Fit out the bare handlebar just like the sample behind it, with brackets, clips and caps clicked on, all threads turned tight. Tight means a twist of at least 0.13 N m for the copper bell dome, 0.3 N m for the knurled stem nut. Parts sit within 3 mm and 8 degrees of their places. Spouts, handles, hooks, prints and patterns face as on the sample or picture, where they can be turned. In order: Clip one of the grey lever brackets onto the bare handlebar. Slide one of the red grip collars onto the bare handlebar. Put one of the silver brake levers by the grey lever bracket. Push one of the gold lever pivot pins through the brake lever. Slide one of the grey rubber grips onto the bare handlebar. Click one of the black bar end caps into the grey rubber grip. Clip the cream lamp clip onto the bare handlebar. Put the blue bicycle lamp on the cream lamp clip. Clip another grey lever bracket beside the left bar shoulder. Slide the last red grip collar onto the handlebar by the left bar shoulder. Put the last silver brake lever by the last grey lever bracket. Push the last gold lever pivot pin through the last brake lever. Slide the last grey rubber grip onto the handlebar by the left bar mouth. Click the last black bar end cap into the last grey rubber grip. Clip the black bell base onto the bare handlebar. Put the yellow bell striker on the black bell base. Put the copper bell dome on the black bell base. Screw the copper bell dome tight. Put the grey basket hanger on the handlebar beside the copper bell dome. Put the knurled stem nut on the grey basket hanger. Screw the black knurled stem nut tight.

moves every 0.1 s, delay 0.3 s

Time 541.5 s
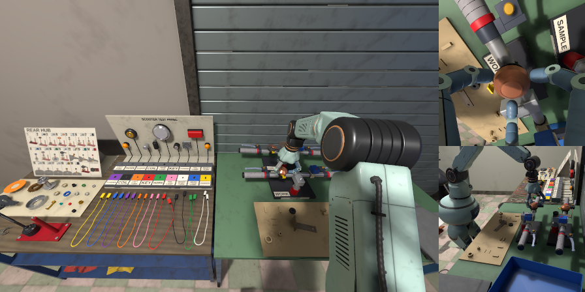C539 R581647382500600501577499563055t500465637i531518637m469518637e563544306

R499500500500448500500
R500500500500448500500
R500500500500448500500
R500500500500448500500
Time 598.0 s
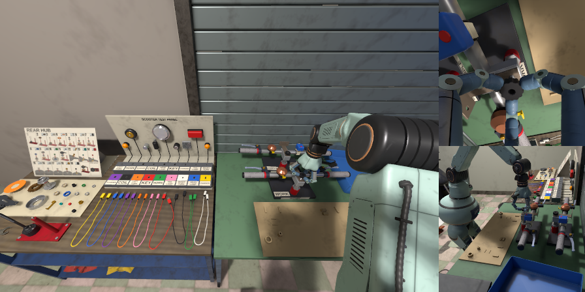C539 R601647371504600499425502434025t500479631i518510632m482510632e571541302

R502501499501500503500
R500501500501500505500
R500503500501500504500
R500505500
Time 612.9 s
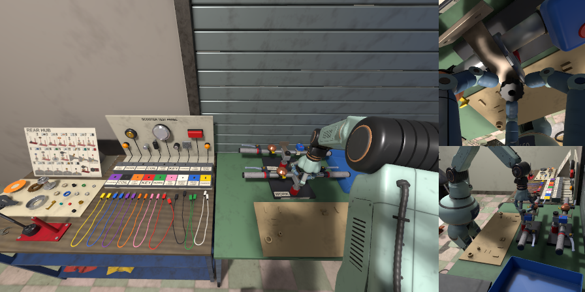C539 R601651371500600500557500418039t500472632i524514633m476514632e572542302

R500500500500448501500
R500500500500448501500
R500500500500448500500
R500500501500447500500
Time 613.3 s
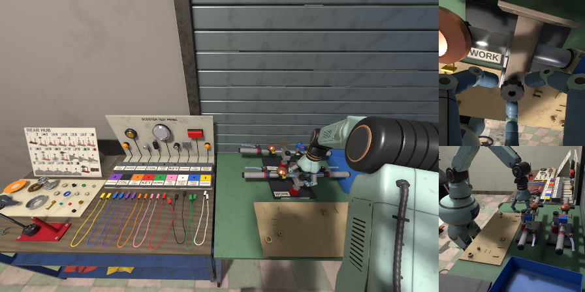C539 R601651371501600500598499482039t500472632i524514633m476514632e572542303

R500500500500448501500
R500500500500448501500
R500500500500448500500
R500500500500449500500
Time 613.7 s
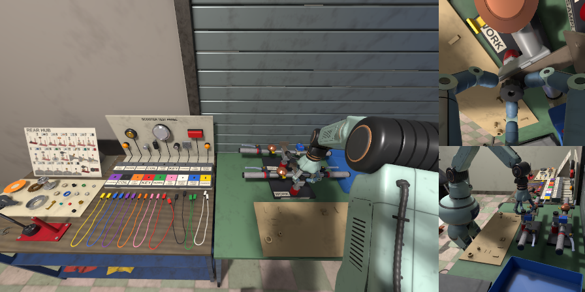C539 R601651371501600500583500556039t500472632i524514633m476514632e572542303

R500500500500447501500
R500500500500448501500
R500500500500448500500
R499500500500449500500
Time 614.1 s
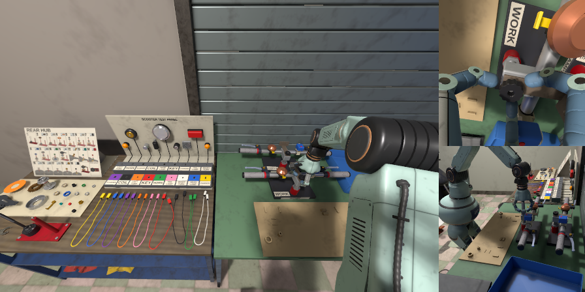C539 R601651371500600500519500598039t500472632i524514633m476514632e572542302

R499500500500448500500
R500500500500447500500
R500500500500448501500
R500500500500448501500
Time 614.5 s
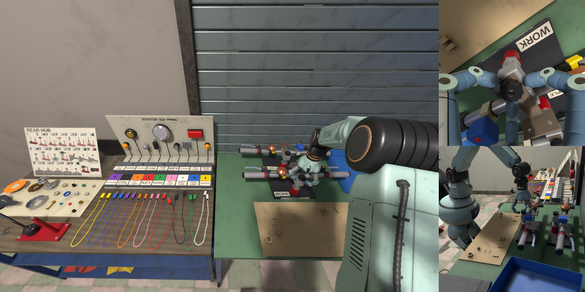C539 R601651371500600500445500584039t500472632i524514633m476514632e572542303

R500500500500448500500
R500500500500448500500
R500500499500448500500
R500500499501448500500
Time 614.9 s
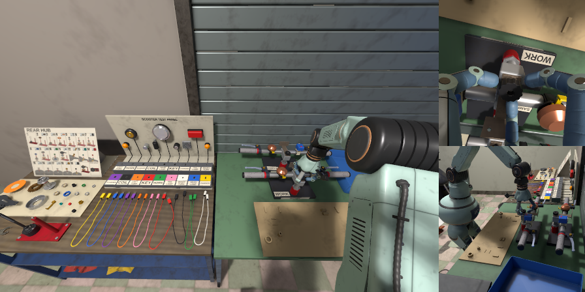C539 R601651371499600500405500530039t500472632i524514633m476514632e573543303

R500499500501448501500
R500500500500460501500
R500500500500480500500
R500500500
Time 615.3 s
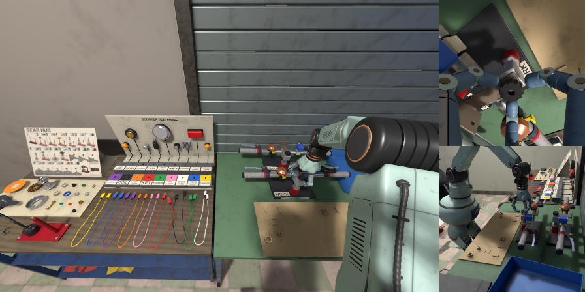C539 R601651371500600500416500445039t500472632i524514633m476514632e572542302

hold
hold
hold
hold
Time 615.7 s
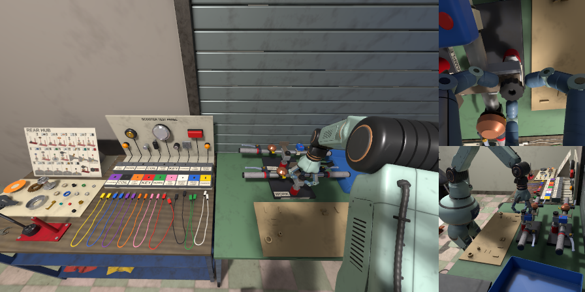C539 R601651371500600500441500419039t500472632i524514633m476514632e572542302

R500502500
hold
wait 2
Rt500506500i496498500m504498500
hold
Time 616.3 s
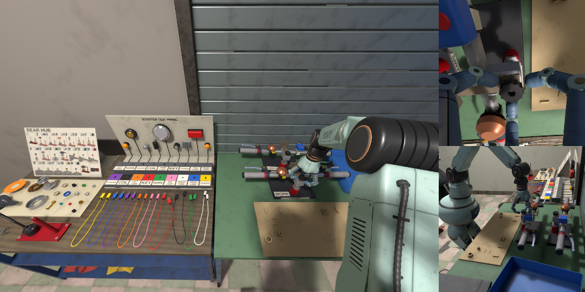C539 R601651371500600500441500419039t500472632i524514633m476514632e572542302

Ri496498500m504497500
Rt500503500i496497500m504497500
Rt500497500i496497500m504497500
Rt500497500i500499500m504498500
Rm505498500
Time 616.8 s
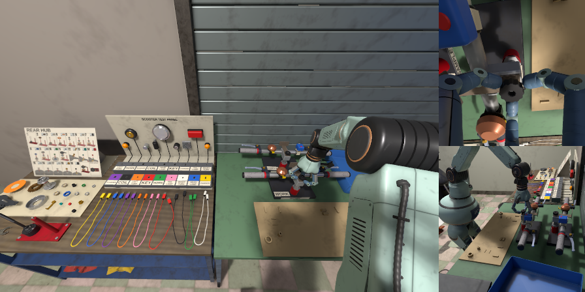C539 R601651371500600500441500419032t500477632i521512633m479512633e572542302

Rt500507497i491495494m509496494
Rt500515493i481490487m517491487
Rt500519489i475487480m522488480
Rt500513493i480489486m518490486
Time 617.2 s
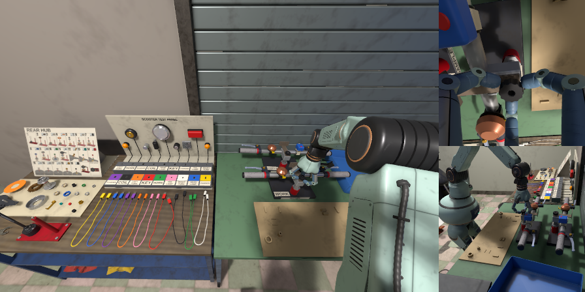C539 R601651371500600500441500419029t500475632i520511633m482510633e572542302

Rt500510495i484490489m515491489
hold
Rt500510494
R500499500500511500500
R500499500499532500500
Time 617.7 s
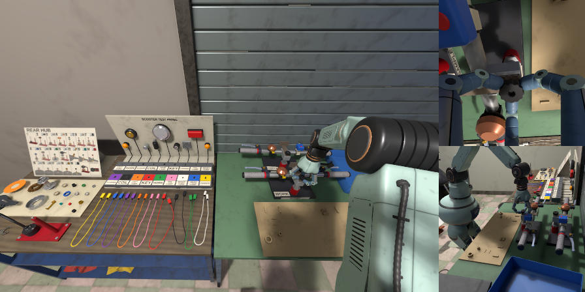C539 R601651371500600500441500419024t500479631i517510632m484509632e572542302

R500499500499547500500
R500499500500551500500t500512493i482490487m517491488
R500499500500552500500t500514492i480489485m519490486
R500499500500553500500t500515490i478488482m521489483
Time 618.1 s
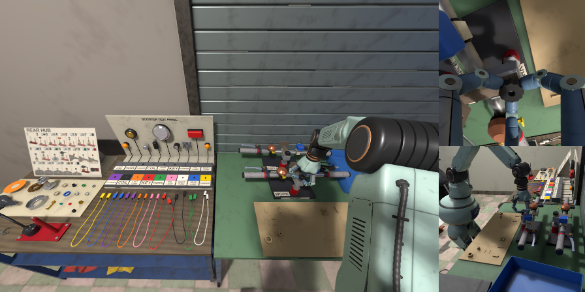C539 R601651371500600500419500441024t500479632i517510632m484509632e572543302

R500499500500552499500t500516489i477488481m522489482
R500499500500552499500
R500499500500552500500t500515490
R500499500500553500500
